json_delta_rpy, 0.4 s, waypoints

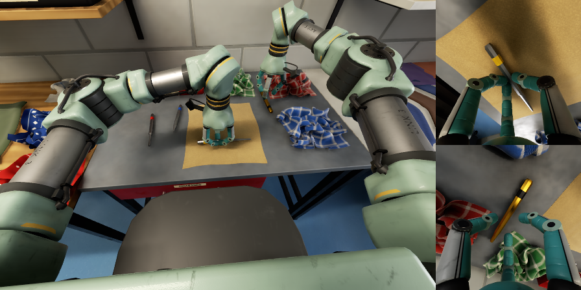R 666 -254 825, 0 0 -100, -3 100 0, 42, tips 0 -29 147, 25 15 147, -25 14 147. L 444 -36 800, 0 0 -100, 100 -1 0, 7, tips 0 15 145, 6 -8 142, -6 -8 142. Base. Head -5 51. Camera 102 -7 1211, 62 -5 -78, -8 -100 0

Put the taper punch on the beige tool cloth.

{"right": {"position": {"x": -0.7, "y": 0.4, "z": -0.6}, "index": {"index_x": 0.4, "index_y": 0.1, "index_z": 0.1}, "middle": {"middle_x": -0.8, "middle_y": 0.4, "middle_z": -0.2}}, "left": {"position": {"x": 1.1, "y": -0.7, "z": -5.1}, "grip": 0.00, "thumb": {"thumb_x": 0.0, "thumb_y": -11.0, "thumb_z": -6.3}, "index": {"index_x": -8.5, "index_y": 9.4, "index_z": -6.8}, "middle": {"middle_x": 8.6, "middle_y": 8.5, "middle_z": -7.4}}, "base": {"forward": -0.1, "left": 0.1, "turn_left": 0.0}}
